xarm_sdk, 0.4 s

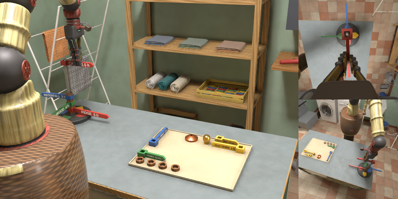R 778 90 1130, 0 -1 -100, 97 -25 0, 9. Base. Camera -784 -541 1619, 90 17 -39, 17 -99 -4
arm.set_servo_cartesian([777.7, 90.3, 1129.7, -179.9, 0.4, 75.6])
arm.set_gripper_position(56)
base.move(0.0, 0.0, 0.0)

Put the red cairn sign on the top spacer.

arm.set_servo_cartesian([777.3, 90.2, 1097.7, -179.9, 0.3, 75.6])
arm.set_gripper_position(0)
base.move(-0.1, 0.0, 0.0)
